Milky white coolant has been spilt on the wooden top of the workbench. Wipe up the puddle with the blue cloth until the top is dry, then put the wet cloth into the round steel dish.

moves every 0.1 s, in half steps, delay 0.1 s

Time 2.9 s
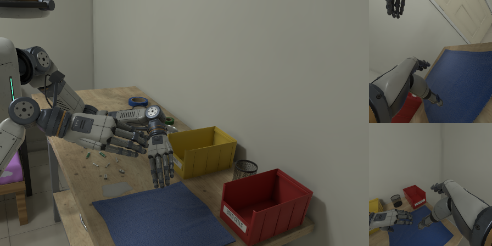C523 R471583418554564554584465457096t515488623i521606624m504606625r487607622l472604602e397606358 L493637457524592470500531595096t515512623i521394624m504394625r487393622l472396602e422614512

L509562440539514485500
L507546454529510489500
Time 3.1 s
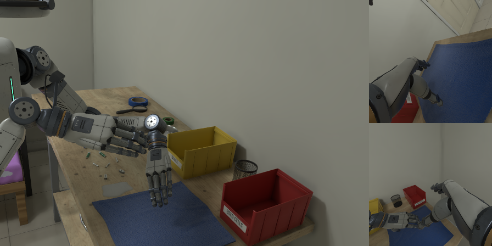C523 R471583418554564554584466457096t515488623i521606624m504606625r487607622l472604602e397606358 L494645450528594483507515599096t515512623i521394624m504394625r487393622l472396602e425613507

L502528472518504495500
L500510490
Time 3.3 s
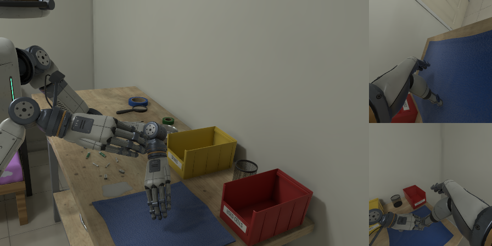C523 R471583418554564554584466457096t515488623i521606624m504606625r487607622l472604602e397606358 L495650446531595493511504599096t515512623i521394624m504394625r487393622l472396602e428613502

hold
L500500500
